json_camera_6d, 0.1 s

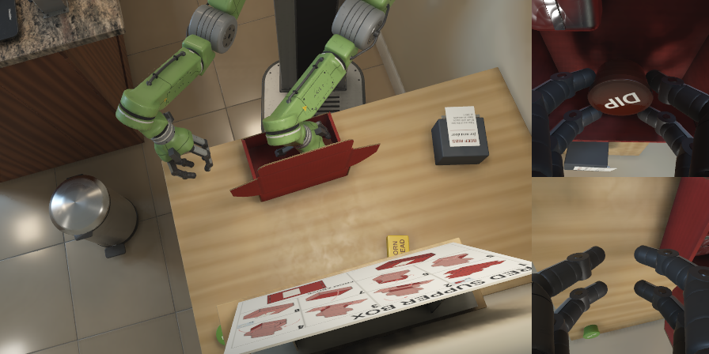R -176 -30 1198, 40 46 79, 88 -42 -20, 25, tips 18 -21 147, 18 20 146, -18 21 147, -18 -21 146. L 161 -81 1265, 49 12 86, -30 -91 30, 42, tips 19 29 146, 18 -29 146, -18 -25 145, -18 25 146. Base. Camera 1253, -8 -29 -95
{"right": {"position": [-0.176, -0.030, 1.198], "rotation": [-0.241, -0.780, 0.578, 0.884, -0.423, -0.201], "gripper": 0.025, "thumb": [0.018, -0.021, 0.147], "index": [0.018, 0.020, 0.146], "middle": [-0.018, 0.021, 0.147], "ring": [-0.018, -0.021, 0.146]}, "left": {"position": [0.161, -0.081, 1.265], "rotation": [-0.818, 0.400, 0.413, -0.296, -0.909, 0.295], "gripper": 0.042, "thumb": [0.019, 0.029, 0.146], "index": [0.018, -0.029, 0.146], "middle": [-0.018, -0.025, 0.145], "ring": [-0.018, 0.025, 0.146]}, "base": [0.000, 0.000, 0.000]}

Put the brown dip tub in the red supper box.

{"right": {"position": [-0.176, -0.029, 1.199], "rotation": [-0.241, -0.780, 0.578, 0.883, -0.423, -0.203], "gripper": 0.025, "thumb": [0.019, -0.021, 0.147], "index": [0.018, 0.020, 0.146], "middle": [-0.018, 0.021, 0.147], "ring": [-0.018, -0.020, 0.147]}, "left": {"position": [0.164, -0.071, 1.293], "rotation": [-0.822, 0.397, 0.408, -0.292, -0.909, 0.298], "gripper": 0.028, "thumb": [0.018, 0.020, 0.144], "index": [0.018, -0.017, 0.144], "middle": [-0.018, -0.018, 0.144], "ring": [-0.018, 0.018, 0.144]}, "base": [0.000, 0.000, 0.000]}
